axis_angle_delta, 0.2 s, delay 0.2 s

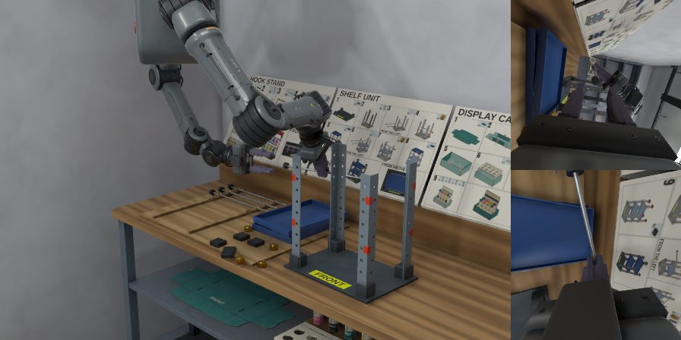R 423 -30 175, 31 39 -87, 54 68 50, 5. L 273 89 173, 78 -62 0, 0 0 100, 42. Base. Camera 76 -1937 754, 7 96 -28, 100 -8 -1

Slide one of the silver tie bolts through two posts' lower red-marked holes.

right position: 0.0 0.0 0.0; gripper: 0.0
left position: 3.1 -2.2 0.0; rotation: -0.05 -0.09 1.00 0.5
base: 0.0 0.0 0.0
